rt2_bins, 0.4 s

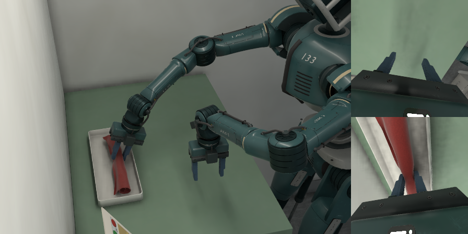R 685 -111 33, 40 -1 -92, -92 -2 -40, 25. L 432 117 93, -1 -1 -100, -100 0 1, 70. Base. Camera 743 1243 1099, -16 -81 -56, -98 21 -3

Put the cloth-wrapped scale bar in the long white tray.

0 131 128 124 128 127 128 219 127 128 128 128 128 128 93 128 128 128
